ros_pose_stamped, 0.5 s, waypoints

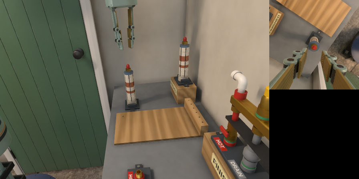R 716 255 350, -1 0 -100, -91 -42 1, 40. Base. Camera 737 -580 534, 0 89 -46, 100 -5 -9
pose: {position: {x: 0.7161, y: 0.2550, z: 0.3505}, orientation: {x: 0.843, y: -0.538, z: -0.003, w: 0.001}}
gripper: {position: 0.0397}
base: {forward: 0.0000, left: 0.0000, turn_left: 0.000}

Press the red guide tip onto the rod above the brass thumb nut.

finished: true
